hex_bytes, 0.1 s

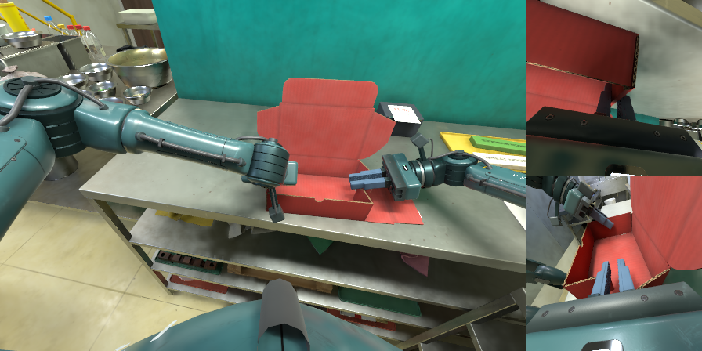R 225 382 380, -95 30 11, 11 -1 99, 14. L 20 387 399, 7 76 65, -100 1 9, 11. Base. Head 4 44. Camera 437, 0 69 72, 100 0 0

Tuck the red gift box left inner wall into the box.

800800800800800800DE8800800800800800800EFA800800800800800
